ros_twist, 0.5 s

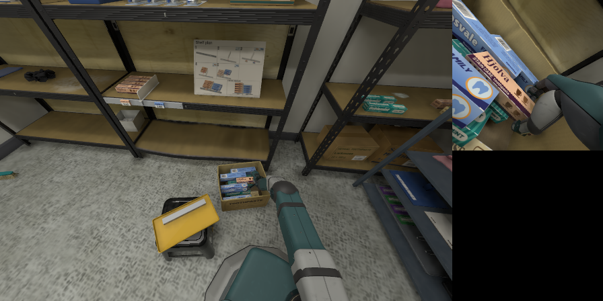R 616 386 109, 19 1 -98, 74 66 15, 56, tips 15 11 124, 21 82 125, 4 82 126. Base. Head 35 49. Camera 4 218 1129, 54 38 -75, 58 -81 0

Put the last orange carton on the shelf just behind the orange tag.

twist: {linear: {x: -0.046, y: 0.055, z: -0.001}, angular: {x: 0.08, y: 0.06, z: 0.01}}
gripper: {position: 0.056}
thumb: {thumb_x: 0.000, thumb_y: 0.000, thumb_z: 0.000}
index: {index_x: 0.000, index_y: 0.000, index_z: 0.000}
middle: {middle_x: 0.000, middle_y: 0.000, middle_z: 0.000}
cmd_vel: {linear: {x: 0.000, y: 0.000}, angular: {z: 0.000}}
head: {pan: 0.00, tilt: 0.00}
